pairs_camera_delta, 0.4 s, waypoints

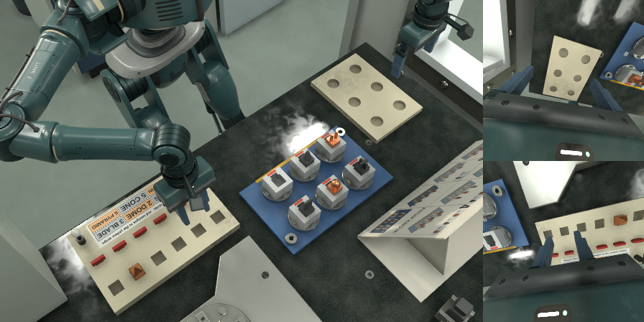R -97 105 1054, 13 64 76, -79 53 -31, 40. L 405 -241 1205, 2 53 85, -76 56 -33, 110. Base. Camera 1085, -2 -53 -85

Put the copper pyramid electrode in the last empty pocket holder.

R: position x=-127 y=+84 z=-24 rotation rx=+0.0 ry=-0.4 rz=+0.3 | L: rotation rx=+0.1 ry=+0.1 rz=+0.0 | base forward=+0 left=+0 turn_left=+0.0
